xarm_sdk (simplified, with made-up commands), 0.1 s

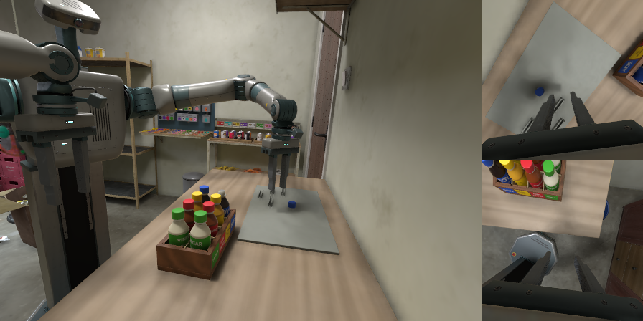R 410 -154 978, 0 0 -100, 40 -92 0, 60. L 632 386 903, 0 -1 -100, -37 -93 1, 40. Base. Camera 978 -325 1180, -56 79 -24, 81 59 4
right.set_servo_cartesian([410.1, -154.1, 978.3, 179.9, -0.2, 23.5])
right.set_gripper_position(397)
left.set_servo_cartesian([631.9, 386.1, 903.4, 179.6, -0.2, -21.4])
left.set_gripper_position(266)
base.move(0.0, 0.0, 0.0)

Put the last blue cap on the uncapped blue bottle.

right.set_servo_cartesian([410.1, -154.4, 978.3, 180.0, -0.2, 23.5])
left.set_servo_cartesian([657.1, 444.0, 875.5, 180.1, -0.3, -21.4])
base.move(0.0, -0.1, 0.0)
